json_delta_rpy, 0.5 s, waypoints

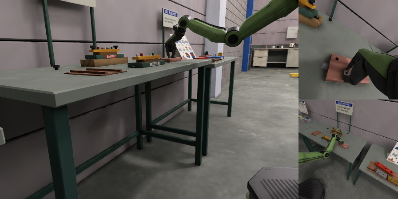R 646 -463 899, 0 0 -100, 66 -75 0, 8, tips 15 28 123, 16 58 125, 7 43 72, -10 40 63. Base. Camera 689 881 944, 7 -97 -24, -100 -7 -2

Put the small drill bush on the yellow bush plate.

{"arm": {"position": {"x": 3.9, "y": 12.3, "z": 52.6}, "rotation": {"roll": 0.1, "pitch": 0.6, "yaw": 0.4}, "grip": 0.00, "thumb": {"thumb_x": 2.6, "thumb_y": 24.6, "thumb_z": -7.2}, "index": {"index_x": 5.0, "index_y": -23.0, "index_z": -8.8}, "middle": {"middle_x": 0.1, "middle_y": 0.1, "middle_z": -5.9}, "ring": {"ring_x": 0.0, "ring_y": 0.0, "ring_z": -5.0}}}
